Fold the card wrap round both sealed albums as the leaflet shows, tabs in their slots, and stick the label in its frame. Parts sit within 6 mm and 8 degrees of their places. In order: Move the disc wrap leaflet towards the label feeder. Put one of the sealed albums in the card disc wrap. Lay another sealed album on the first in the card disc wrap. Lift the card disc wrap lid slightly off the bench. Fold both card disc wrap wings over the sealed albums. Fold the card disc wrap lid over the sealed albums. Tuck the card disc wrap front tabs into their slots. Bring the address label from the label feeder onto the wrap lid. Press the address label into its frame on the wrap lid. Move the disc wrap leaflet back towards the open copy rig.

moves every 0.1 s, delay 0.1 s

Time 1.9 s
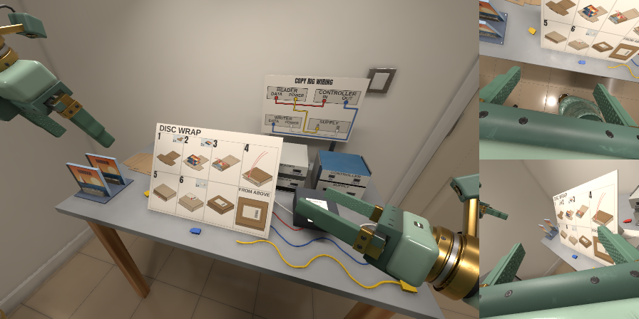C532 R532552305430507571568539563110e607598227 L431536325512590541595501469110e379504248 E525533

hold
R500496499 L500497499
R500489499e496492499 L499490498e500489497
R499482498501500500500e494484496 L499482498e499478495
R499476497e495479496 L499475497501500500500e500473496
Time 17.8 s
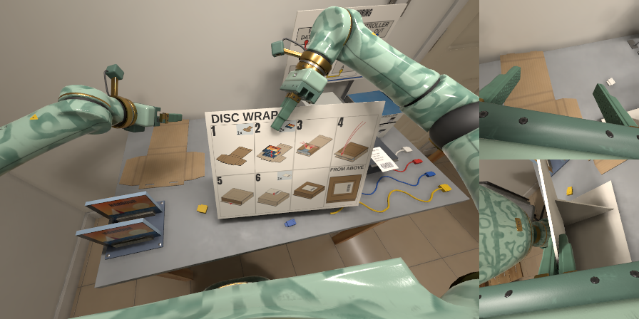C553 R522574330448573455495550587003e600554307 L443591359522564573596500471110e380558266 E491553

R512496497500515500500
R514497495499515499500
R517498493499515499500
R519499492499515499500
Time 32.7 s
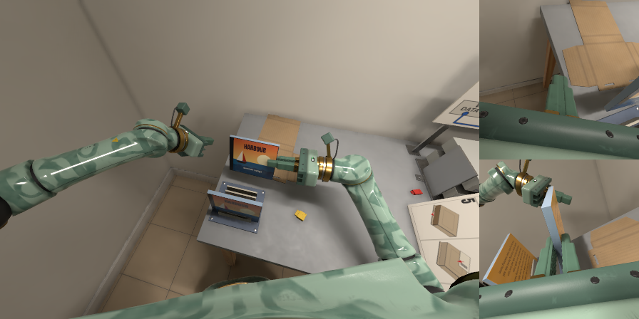C553 R523606330406516529533530589010e592610244 L477615352549567556575500434000e395569276 E491553

R511501514483505502500
R511503513483504502500e500499511
R511503513482504502500
R510504513482505502500
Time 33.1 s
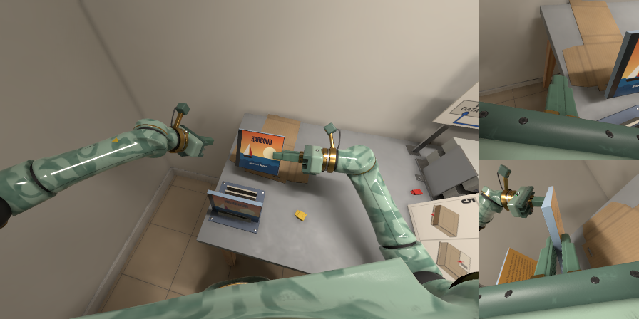C553 R528607337407521530537555575010e593609249 L477615352549567556575500434000e395569276 E491553

R510504512483505502500
R510504511483504502500
R510505510482504502500
R510506509483505502500
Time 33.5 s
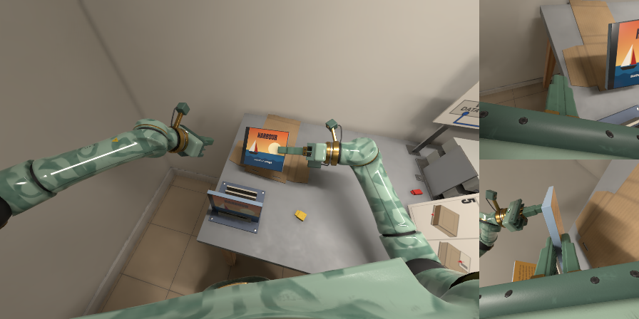C553 R533609342408526530539574554010e594607255 L477615352549567556575500434000e395569276 E491553

R509506508483505502500
R508506508482504502500
R508507507482504502500
R508507507483504502500e498498509
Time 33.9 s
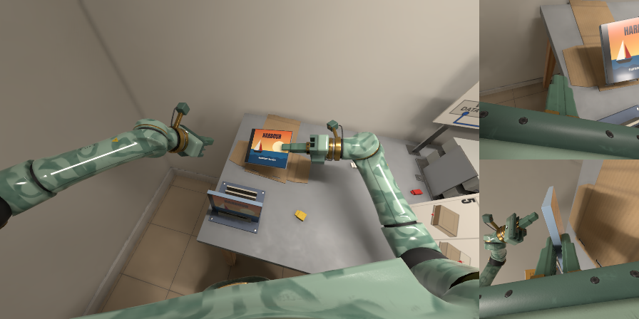C553 R537612346409532528539587529010e596605259 L477615352549567556575500434000e395569276 E491553

R507507506483504502500
R506509505483505502500
R507512504483505502500
R507513504485504502500
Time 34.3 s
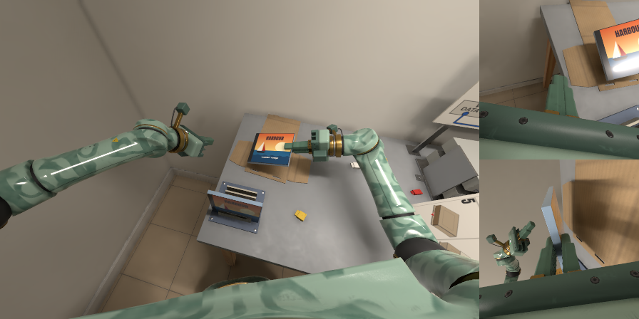C553 R540616349410536525537593502010e595604263 L477615352549567556575500434000e395569276 E491553

R504508503491502501500
hold
hold
hold
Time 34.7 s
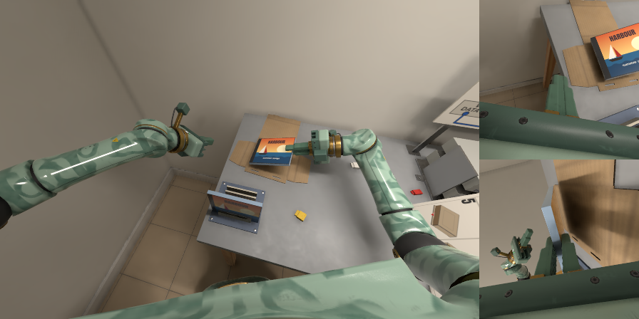C553 R542620350410538522535593486010e596604265 L477615352549567556575500434000e395569276 E491553

hold
R496504498500501501500
R492509496500502501500
R494509497
R498506499500500500524
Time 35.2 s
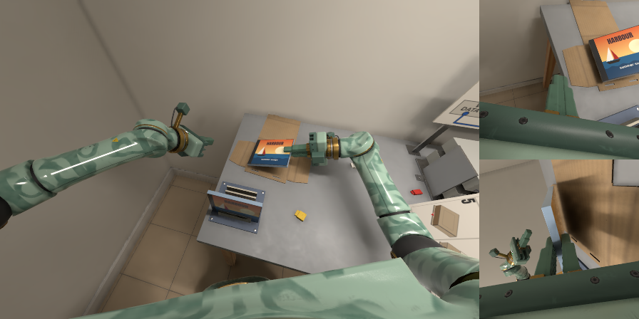C553 R540622349410537524535593486010e594605264 L477615352549567556575500434000e395569276 E491553

hold
R500500499
hold
R500500500500500499500
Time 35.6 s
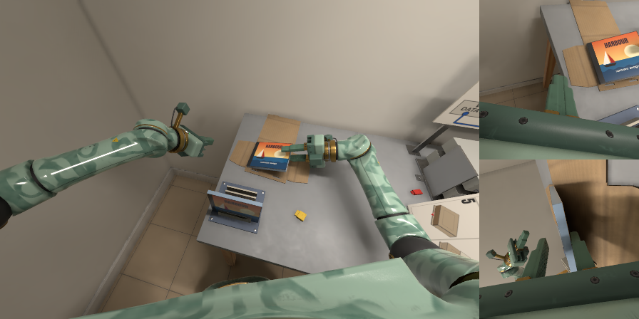C553 R540624349410537524535593486034e594605263 L477615352549567556575500434000e395569276 E491553

R501505500498500493500
R501511499495500487500
R501513499494500484500
R502512499494500485500
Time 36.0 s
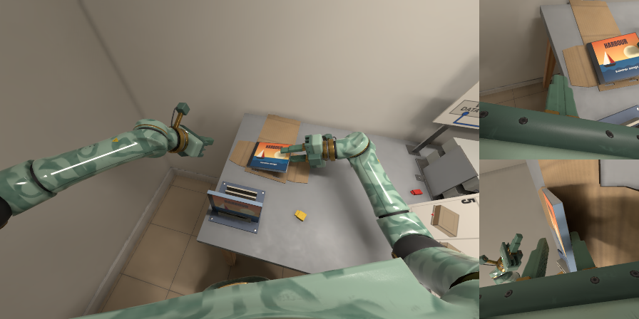C553 R540626349415547522544588482034e595604265 L477615352549567556575500434000e395569276 E491553

R505507498496500490500
R507502498498500495500
R508499498499500497500
R508499498499500497500
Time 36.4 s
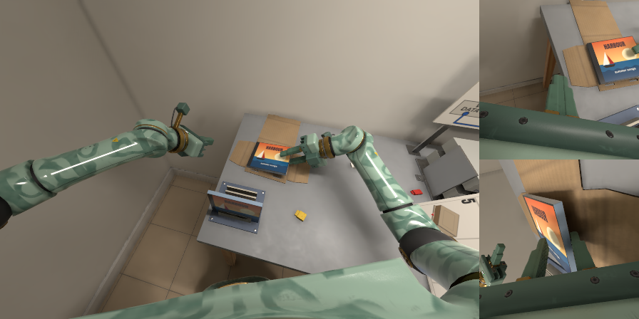C553 R542630349423561519557579477034e598601267 L477615352549567556575500434000e395569276 E491553

R507500497499500497500e502499499
R507500497499500496500
R508501497497500491500
R509502496495500487500
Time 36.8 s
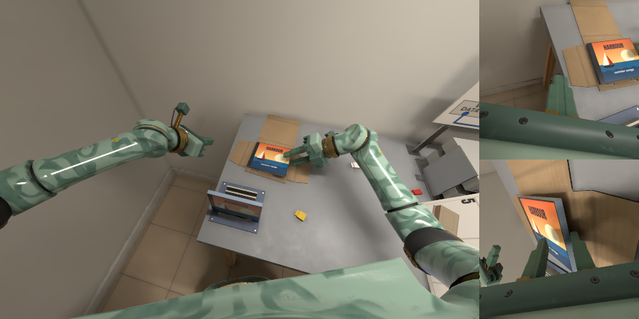C553 R545630348427566518561575476034e600600267 L477615352549567556575500434000e395569276 E491553

R506501497496500491500
hold
hold
hold
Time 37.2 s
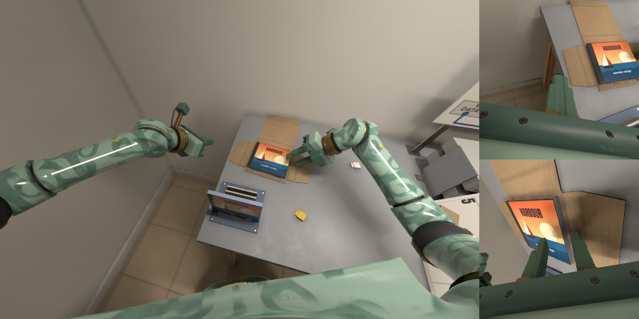C553 R548631347436575514570566472034e603597269 L477615352549567556575500434000e395569276 E491553

hold
R500490492506497500503
R499481485512494501500
R499481483515493502500
R498485484517492502500
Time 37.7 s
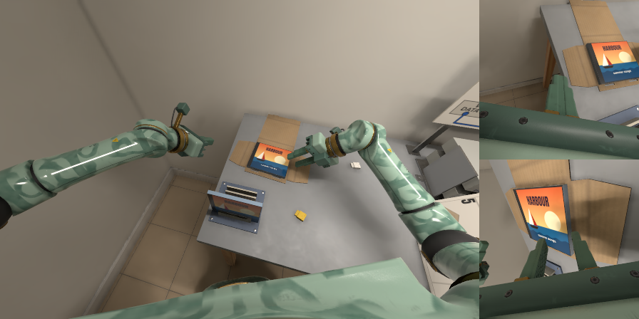C553 R547625343434573520571569484037e606597265 L477615352549567556575500434000e395569276 E491553

R498488484517492502500
R497488483517492503500
R496489482517492503503e500506472
R496490481516492502500e499505472
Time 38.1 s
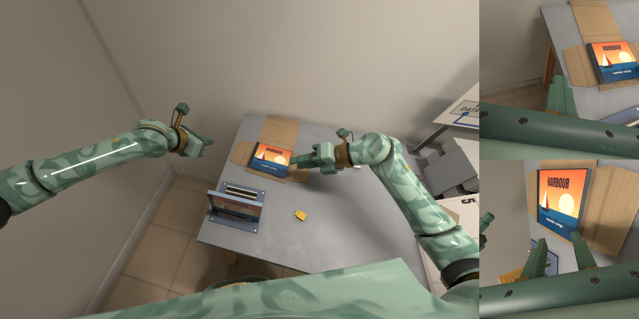C553 R546620336429564529569571512037e609598253 L477615352549567556575500434000e395569276 E491553

R495491480516492502500
R494492479517492502500
R494492479517492502500
R494493478516492503500
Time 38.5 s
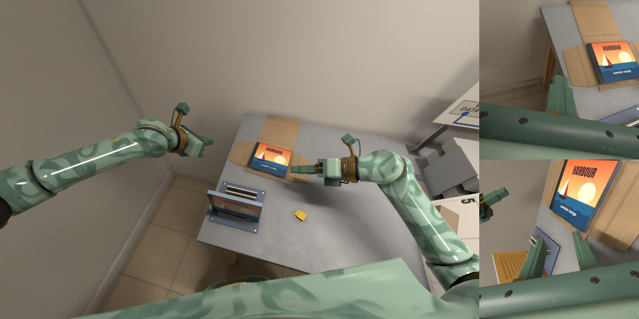C553 R544616327424554536564566538040e609600241 L477615352549567556575500434000e395569276 E491553

R493494478516492503503
R492495478517492502504
R491495478517492502500
R491496478517492502500
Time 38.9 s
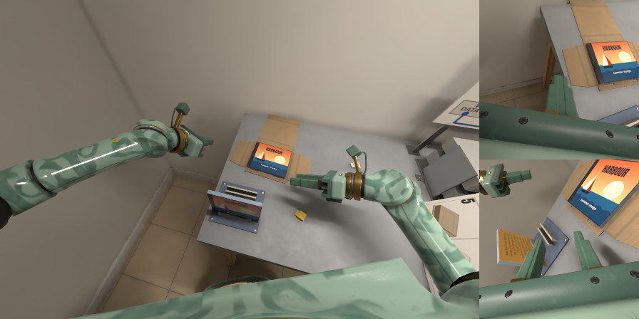C553 R541614317418542538557555561044e608600228 L477615352549567556575500434000e395569276 E491553

R490497479516492502500e491500477
R490497479516492502500
R489498480517492503500
R489500480517492503503
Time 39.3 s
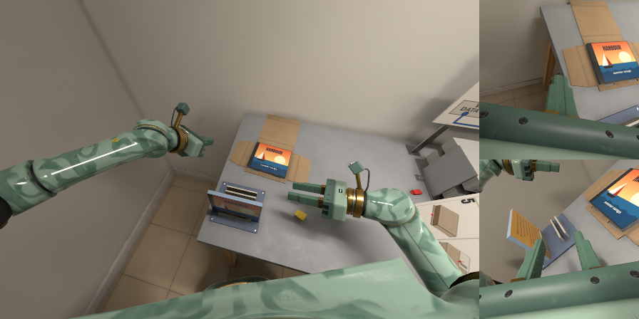C553 R537613308412530537547538580044e604599218 L477615352549567556575500434000e395569276 E491553

R489501481517492502500
R487501482517492502500
R486501484517492502500
R486503484516492502503
